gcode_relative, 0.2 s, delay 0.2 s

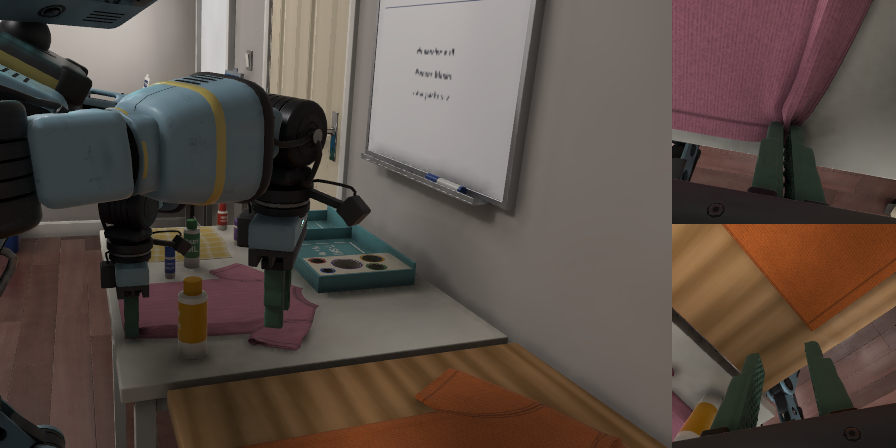R 392 -432 961, 3 6 -100, -45 -89 -7, 35. L 255 -89 794, 0 -1 -100, -1 -100 1, 4. Base. Camera 189 -1066 1248, 38 89 -26, 93 -37 7

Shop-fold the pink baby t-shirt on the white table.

T1 G91 G1 X-0.9 Y0.9 Z-12.2 A3.3 B0.2 C-1.9 S34.9
T2 G91 G1 X0.0 Y0.0 Z0.0 A0.0 B0.0 C0.0 S3.0
